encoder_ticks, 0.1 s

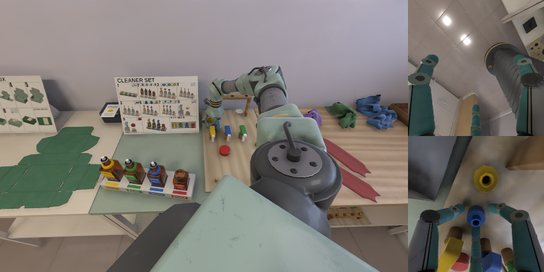R joints 76 68 -110 61 -96 69 -69, 431 -616 29, 0 1 -100, -77 -64 0, 49, tips 0 -33 147, 28 16 147, -28 16 147. L joints 135 86 -109 124 -126 141 -73, 304 428 349, -1 0 -100, 50 -87 0, 142, tips 0 82 147, 71 -41 147, -71 -41 147. Torso joints 428. Base. Head -52 47. Camera 74 -63 663, 41 -53 -74, -79 -61 0
2913,2825,800,2738,955,2836,1258,49,0,-33,147,28,16,147,-28,16,147,3582,3021,809,3462,610,3648,1215,142,0,82,147,71,-41,147,-71,-41,147,428,0,0,2048,1456,2587

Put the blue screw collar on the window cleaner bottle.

2911,2824,800,2737,956,2834,1258,47,0,-30,147,26,15,147,-25,15,147,3582,3021,809,3462,610,3648,1215,142,0,82,147,71,-41,147,-71,-41,147,428,0,0,2048,1457,2587
